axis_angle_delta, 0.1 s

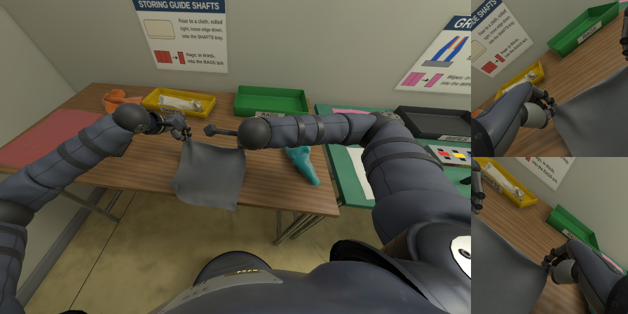R 484 -116 938, 10 4 -99, 95 -30 8, 0, tips 17 52 120, 26 57 126, 4 52 124, -13 49 122, -27 51 109. L 567 84 939, 5 -10 -99, -91 42 -8, 0, tips 19 -50 120, 26 -59 127, 4 -48 122, -13 -49 121, -27 -51 109. Base. Head -12 52. Camera 124 -16 1360, 60 -13 -79, -21 -98 0

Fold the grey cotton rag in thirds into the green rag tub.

right position: 0.0 0.0 3.1; rotation: -0.40 -0.81 0.44 2.5; thumb: 0.1 1.8 -1.0; index: -0.6 -2.0 -0.9; middle: 0.1 -0.6 -0.3; ring: 0.0 -0.1 0.0; little: 0.0 0.0 0.0
left position: -0.4 0.2 3.1; rotation: -0.20 -0.89 0.40 2.3; thumb: -0.1 -1.9 -1.0; index: -0.6 2.2 -0.9; middle: 0.0 0.2 -0.1; ring: 0.0 0.0 0.0; little: 0.0 0.0 0.0
base: 0.0 0.0 0.0
head: 0.1 -0.1
